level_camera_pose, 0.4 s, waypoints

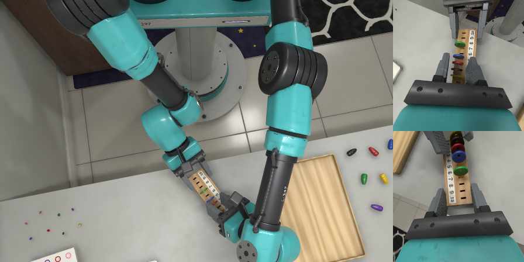R 5 975 125, 49 58 -65, -80 0 -60, 50. L 56 940 49, -64 58 50, 75 34 57, 37. Camera 1007, 0 97 25, 100 0 0
R501744281549558435420500440050 L514735262436558550575534557037

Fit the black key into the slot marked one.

R501744281549558435420500440040 L514735262436558550575535557020
